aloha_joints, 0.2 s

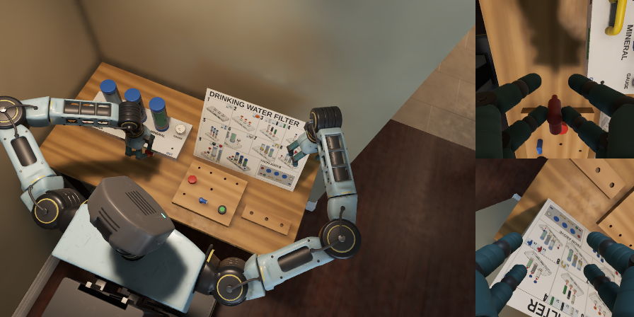R joints 115 53 -104 83 -76 98 80, 522 -313 309, 0 0 -100, -64 77 0, 60, tips 19 -38 131, 19 38 131, -19 38 131, -19 -38 131. L joints 116 59 -121 125 -84 76 60, 388 208 176, 0 -1 -100, 100 -4 0, 25, tips 18 20 131, 19 -20 131, -19 -13 130, -19 13 130. Torso joints 681. Base. Camera -33 -218 1322, 41 9 -91, 36 -93 8
[2.023, 1.031, -2.104, 2.190, -1.461, 1.321, 1.042, 0.22, 0.018, 0.020, 0.131, 0.019, -0.020, 0.131, -0.019, -0.013, 0.130, -0.019, 0.013, 0.130, 2.002, 0.920, -1.808, 1.451, -1.331, 1.707, 1.394, 0.54, 0.019, -0.038, 0.131, 0.019, 0.038, 0.131, -0.019, 0.038, 0.131, -0.019, -0.038, 0.131, 0.681, 0.000, 0.000, 0.000]

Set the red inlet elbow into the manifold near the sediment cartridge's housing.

[2.058, 1.193, -2.157, 2.095, -1.486, 1.379, 0.814, 0.22, 0.018, 0.021, 0.131, 0.019, -0.021, 0.131, -0.019, 0.002, 0.123, -0.019, -0.002, 0.123, 2.003, 0.919, -1.808, 1.451, -1.332, 1.707, 1.394, 0.53, 0.019, -0.038, 0.131, 0.019, 0.038, 0.131, -0.019, 0.038, 0.131, -0.019, -0.039, 0.131, 0.681, 0.000, 0.000, 0.000]
